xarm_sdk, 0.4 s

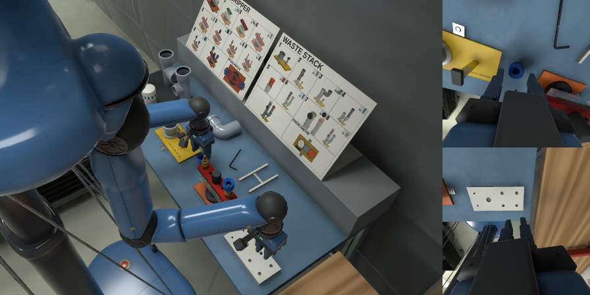R 309 -407 163, 0 0 -100, 1 -100 0, 19. L 466 36 66, 0 0 -100, 0 -100 0, 52. Base. Camera -120 -689 1204, 44 47 -77, 72 -69 0
right.set_servo_cartesian([308.8, -407.2, 162.6, 179.9, -0.1, 0.5])
right.set_gripper_position(169)
left.set_servo_cartesian([465.8, 35.7, 65.7, 180.0, 0.2, -0.2])
left.set_gripper_position(469)
base.move(0.0, 0.0, 0.0)

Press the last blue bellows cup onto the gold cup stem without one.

right.set_servo_cartesian([308.9, -407.1, 162.6, 179.9, 0.0, 0.5])
left.set_servo_cartesian([466.2, 35.6, 37.3, 180.0, 0.2, 0.3])
